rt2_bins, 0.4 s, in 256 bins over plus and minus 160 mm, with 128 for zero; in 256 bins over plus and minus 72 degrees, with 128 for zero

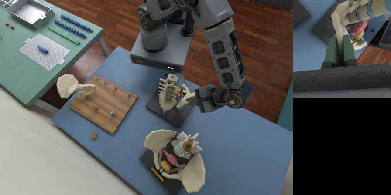R 378 266 270, -2 -63 -78, -73 -52 44, 10. Base. Camera 655 202 868, -36 -19 -91, -31 95 -7

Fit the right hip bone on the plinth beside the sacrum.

0 128 127 121 127 128 128 255 128 128 128
